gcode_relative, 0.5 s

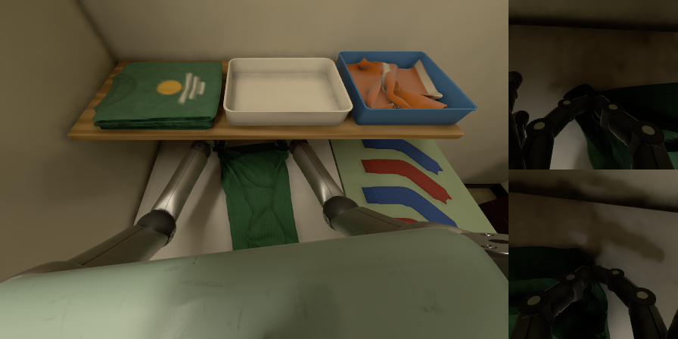R 705 -230 774, 46 -11 -88, 4 -99 14, 0, tips 0 -9 145, 23 98 133, 0 5 147, -23 98 133. L 707 108 816, 51 1 -86, -10 -99 -8, 0, tips 0 7 146, 23 -78 145, 0 -9 148, -23 -77 145. Base. Head -6 59. Camera 123 -8 1511, 51 -6 -86, -11 -99 0

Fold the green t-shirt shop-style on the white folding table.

T1 G91 G1 X4.3 Y-2.8 Z7.8 A0.7 B-0.6 C0.0 S0.0
T1 M100 (thumb) 0.0 -1.0 1.1
T1 M100 (index) 0.0 -7.3 5.6
T1 M100 (ring) 0.0 -10.1 6.3
T2 G91 G1 X-1.6 Y7.8 Z1.4 A0.1 B0.6 C-0.5 S0.0
